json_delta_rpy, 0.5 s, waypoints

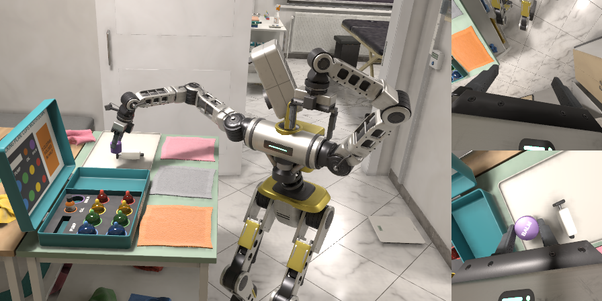R 267 -683 129, 15 -31 -94, -91 -42 0, 45. L 287 184 441, 0 0 -100, 0 100 0, 110. Base. Camera 1463 654 955, -76 -49 -43, -56 82 5

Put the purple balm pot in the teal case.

{"right": {"position": {"x": 177.5, "y": 57.4, "z": -0.9}, "rotation": {"roll": -0.2, "pitch": 0.1, "yaw": 5.8}, "grip": 0.39}, "left": {"position": {"x": -0.1, "y": 0.0, "z": 0.1}}}
